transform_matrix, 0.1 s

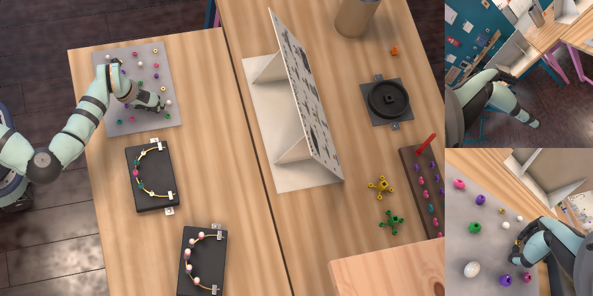R 616 -312 -3, 0 0 -100, 89 -46 0, 7, tips 14 26 90, 15 53 91, 5 37 62. L 513 226 314, 0 0 -100, -100 0 0, 81, tips 13 10 103, 18 -89 104, 3 -90 105. Base. Camera 340 -1145 1874, 21 32 -92, 93 -34 9
right matrix: 0.456 0.890 0.003 0.616 0.890 -0.456 -0.003 -0.312 -0.002 0.004 -1.000 -0.003; gripper: 0.007; thumb: 0.014 0.026 0.090; index: 0.015 0.053 0.091; middle: 0.005 0.037 0.062
left matrix: 0.000 -1.000 -0.002 0.513 -1.000 0.000 0.000 0.226 0.000 0.002 -1.000 0.314; gripper: 0.081; thumb: 0.013 0.010 0.103; index: 0.018 -0.089 0.104; middle: 0.003 -0.090 0.105
base: 0.000 0.000 0.000

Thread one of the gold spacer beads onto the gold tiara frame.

right matrix: 0.454 0.891 0.003 0.615 0.891 -0.454 -0.003 -0.312 -0.001 0.004 -1.000 -0.003; gripper: 0.004; thumb: 0.014 0.027 0.090; index: 0.016 0.049 0.091; middle: 0.005 0.036 0.062
